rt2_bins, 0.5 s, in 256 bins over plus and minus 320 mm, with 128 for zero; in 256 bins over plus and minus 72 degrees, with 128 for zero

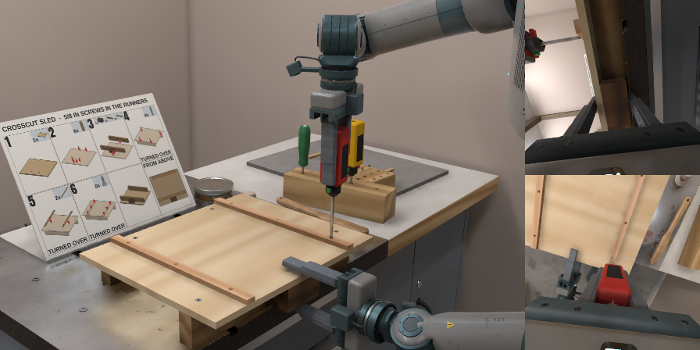R 404 -156 211, -1 0 -100, -35 -94 0, 42. L 464 -29 43, 85 -53 0, 0 0 -100, 70. Base. Camera 310 1064 624, 18 -93 -32, -98 -19 1

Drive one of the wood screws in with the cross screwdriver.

0 128 129 128 129 128 63 192 128 128 128 128 128 128 116 128 128 128
